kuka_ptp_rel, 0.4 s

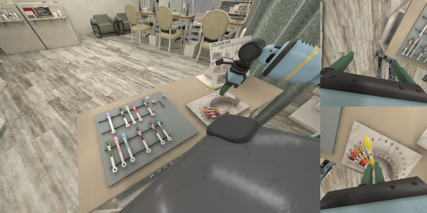R joints 122 104 -87 110 94 -89 -24, 346 -568 130, 8 6 -99, 50 -87 -1, 9. L joints 146 59 -85 114 -67 108 -120, 423 287 301, 0 0 -100, 0 -100 0, 110. Torso joints 345. Base. Head -37 47. Camera 198 -48 485, 54 -41 -73, -61 -79 0

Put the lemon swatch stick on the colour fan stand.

R: PTP_REL {A1 -0.96, A2 2.57, A3 -0.81, A4 3.55, A5 -0.34, A6 1.79, A7 0.89}
R: GRIP(0.0)
L: PTP_REL {A1 -0.04, A2 -0.07, A3 -0.03, A4 -0.09, A5 -0.04, A6 -0.01, A7 -0.03}
